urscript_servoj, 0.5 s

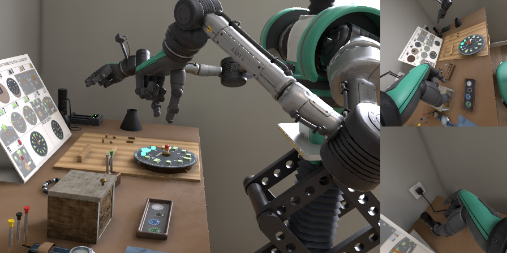R joints 44 54 -35 87 11 -54 127, 685 -433 955, 79 22 -57, 27 -96 0, 39, tips 15 10 125, 15 83 126, 7 43 74, -10 40 65, -21 39 59. L joints 26 64 -1 127 91 -84 -14, 401 231 1022, -1 0 -100, -57 82 0, 17, tips 15 -24 124, 15 -69 126, 7 -43 74, -10 -40 66, -21 -39 60. Torso joints 252. Base. Camera 386 1011 1206, -5 -97 -26, -99 3 10
servoj([0.7595, 0.9449, -0.6094, 1.5165, 0.1968, -0.9343, 2.2135]) # right
rq_move(153) # right
set_thumb([0.015, 0.010, 0.125]) # right
set_index([0.015, 0.083, 0.126]) # right
set_middle([0.007, 0.043, 0.074]) # right
set_ring([-0.010, 0.040, 0.065]) # right
set_little([-0.021, 0.039, 0.059]) # right
servoj([0.4527, 1.1197, -0.0217, 2.2139, 1.5803, -1.4687, -0.2440]) # left
rq_move(209) # left
set_thumb([0.015, -0.024, 0.124]) # left
set_index([0.015, -0.069, 0.126]) # left
set_middle([0.007, -0.043, 0.074]) # left
set_ring([-0.010, -0.040, 0.066]) # left
set_little([-0.021, -0.039, 0.060]) # left
set_torso([0.252])
set_base([0.000, 0.000, 0.0000])

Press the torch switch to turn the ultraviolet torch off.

halt
